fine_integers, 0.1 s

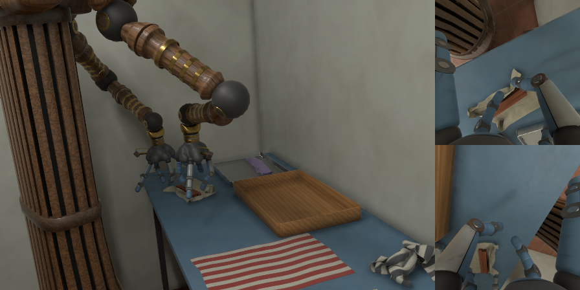R 343 -206 130, -1 0 -100, -69 72 1, 30, tips 0 -25 179, 144 0 159, 0 25 178, -144 0 160. L 401 110 61, 10 -1 -99, 2 100 0, 30, tips 0 25 179, 145 0 159, 0 -25 179, -145 0 158. Base. Camera -579 -1548 725, 59 76 -26, 77 -63 -8
34306,-20587,12955,11727,-29101,-90,2991,0,-2499,17912,14441,1,15908,27,2453,17845,-14376,-1,15965,40080,11024,6055,317,30396,-60,2970,0,2469,17883,14489,12,15864,12,-2460,17855,-14528,16,15829,0,0,0

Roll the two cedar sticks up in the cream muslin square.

34599,-19627,12702,9798,-29802,-105,3012,0,-2491,17913,14631,1,15774,27,2493,17862,-14672,-1,15679,39966,11085,6209,185,30406,-47,2993,0,2552,17889,14710,12,15707,12,-2427,17893,-14665,16,15768,1,22,-2
